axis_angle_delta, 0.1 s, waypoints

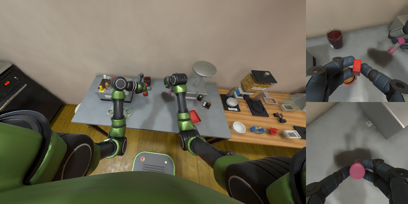R 652 -68 158, 31 -18 -93, -52 -86 0, 15, tips 0 -17 145, 12 15 146, -12 15 146. L 579 117 243, 69 -24 -69, -34 -94 -1, 7, tips 0 12 145, 12 -12 147, -12 -11 147. Base. Camera 103 9 808, 52 7 -85, 12 -99 0

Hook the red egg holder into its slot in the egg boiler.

right position: 0.0 0.0 0.0; rotation: -0.54 -0.03 -0.84 0.6; gripper: 0.1; thumb: 0.0 1.2 -0.5; index: 0.0 -0.9 -0.4; middle: 0.0 -1.1 -0.4
left position: 1.5 3.4 1.7; rotation: 0.03 -0.02 1.00 12.6; gripper: 0.0; thumb: 0.0 -1.3 -0.6; index: 0.0 1.1 -0.5; middle: 0.0 1.2 -0.5
base: 0.0 0.0 0.0
